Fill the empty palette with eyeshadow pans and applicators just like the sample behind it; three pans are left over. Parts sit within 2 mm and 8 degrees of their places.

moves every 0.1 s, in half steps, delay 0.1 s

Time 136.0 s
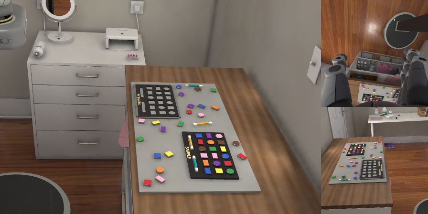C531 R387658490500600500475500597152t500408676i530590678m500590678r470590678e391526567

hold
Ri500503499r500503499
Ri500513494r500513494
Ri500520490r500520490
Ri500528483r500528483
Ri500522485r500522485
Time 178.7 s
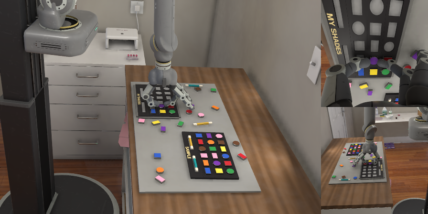C531 R520719612506600501599494510017t500477659i530618663m500517661r470618663e500552609

Rt500497500m500502500
R500494500t500496500m500504500r500502499
R500486500t500498500i500504497m500505500r500505496
R503480500500498500500t500501499i500507494m500503499r500505496
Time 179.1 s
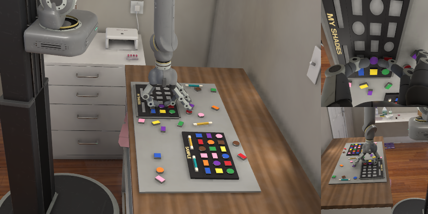C531 R520718612506600501599494510022t500475659i530615665m500520661r470613667e499551608

R518480501500490500500i500508494r500508493
R540480504500482500500i500506495r500508493
R567484508500472500500i500504497r500507494
R587490510500464500500
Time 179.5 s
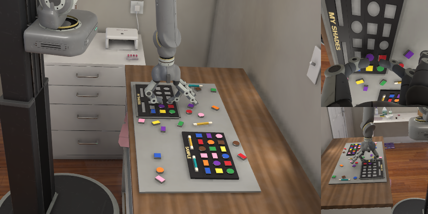C531 R526713613506600501598494520023t500476658i530623658m500522660r470622659e498550598

R595496510500462500500i500503497
R594500511500462500500i500502498r500501499
R592502513500460500500
R594500511501460499500i500503498
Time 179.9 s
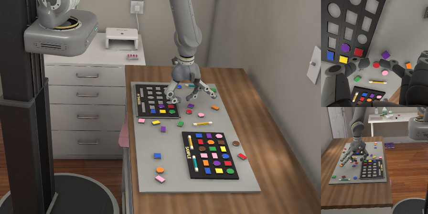C531 R544712615505600502590495544023t500476658i530623658m500522660r470624657e501556588

R594500511501462499500
R592500510501462499500i500502498
R582504512501464499500
R568510509501470499500
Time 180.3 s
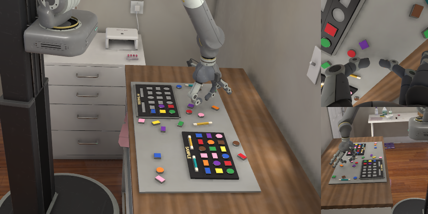C531 R567713618504600504570494571023t500476658i530625656m500522660r470625657e508572581

R547510506500480497500
R528506502499488499500
R511504502
hold
